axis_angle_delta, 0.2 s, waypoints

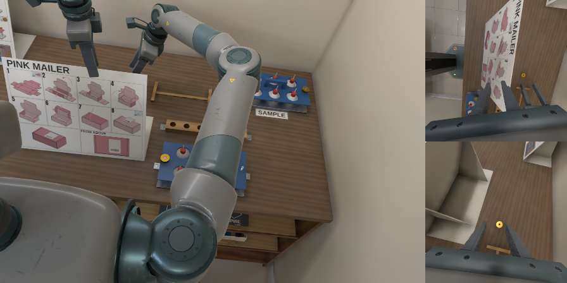R 737 1 138, -5 46 -89, 99 10 -1, 56. L 557 51 322, 0 0 -100, 97 26 0, 30. Base. Camera -47 -239 950, 55 -6 -84, 6 -99 12

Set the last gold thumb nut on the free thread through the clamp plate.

right position: 1.5 3.0 -5.2; rotation: 0.39 -0.08 -0.92 6.2
left position: 0.0 0.0 0.0
base: 0.0 0.0 0.0
